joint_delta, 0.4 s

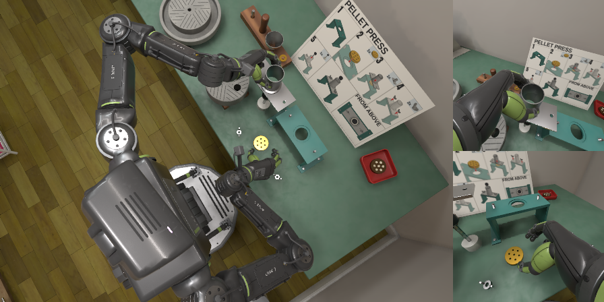R joints 54 17 -90 125 4 -108 141, 398 29 63, 37 46 -80, 79 -61 2, 59, tips 15 10 124, 24 84 126, 7 83 125, -10 40 66, -21 39 59. L joints 75 66 -70 128 43 -68 119, 516 203 234, 42 -56 -71, -81 -59 -1, 48, tips 17 -16 124, 23 -79 125, 5 -78 125, -11 -43 56, -22 -42 51. Torso joints 388. Base. Camera 212 -32 1106, 7 12 -99, 86 -52 0

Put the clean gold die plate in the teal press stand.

R488465497470487490519500i500500500m500500500l500500500 L502500501501502499500485t503466490i499518497m500516495r500500500l501500501 B500500500
